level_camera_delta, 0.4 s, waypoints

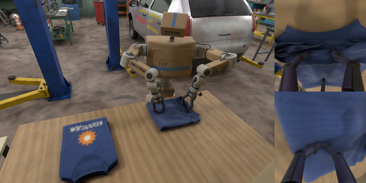R 185 773 808, 29 95 -10, 93 -26 25, 0, tips 0 -4 145, 0 5 147. L 378 769 870, -25 97 -7, 26 0 -97, 61, tips 0 39 146, 0 -39 147. Base. Camera 1574, 1 59 81, 100 -2 0

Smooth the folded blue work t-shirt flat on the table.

R500502500500500500500t500527482i500456466 L508500503500500500501t500500500i500500500 B500500500
